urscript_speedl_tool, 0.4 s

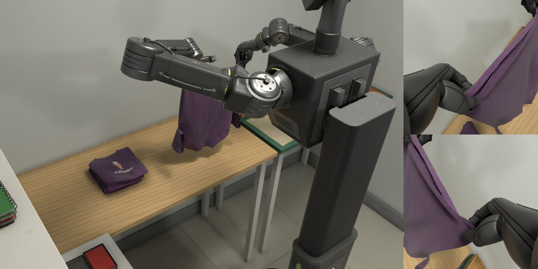R 179 750 1485, -14 99 7, -87 -15 46, 0, tips 14 37 103, 17 49 106, 3 47 105, -10 41 102, -23 43 92. L -18 750 1342, 9 99 9, 27 6 -96, 0, tips 13 -34 103, 16 -46 105, 3 -45 104, -10 -42 103, -23 -44 92. Base. Camera 1181, 2 59 81, 100 -3 0

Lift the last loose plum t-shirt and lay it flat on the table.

speedl(in_tool([0.023, -0.067, 0.027, 0.26, -0.01, 0.12]), a=5) # right
rq_move(255) # right
set_thumb([0.000, 0.000, 0.000]) # right
set_index([0.000, 0.000, 0.000]) # right
set_middle([0.000, 0.000, 0.000]) # right
set_ring([0.000, 0.000, 0.000]) # right
set_little([0.000, 0.000, 0.000]) # right
speedl(in_tool([0.019, 0.068, 0.031, -0.11, -0.19, 0.03]), a=5) # left
rq_move(255) # left
set_thumb([0.000, 0.000, 0.000]) # left
set_index([0.000, 0.000, 0.000]) # left
set_middle([0.000, 0.000, 0.000]) # left
set_ring([0.000, 0.000, 0.000]) # left
set_little([0.000, 0.000, 0.000]) # left
set_base([0.000, 0.000, 0.000])
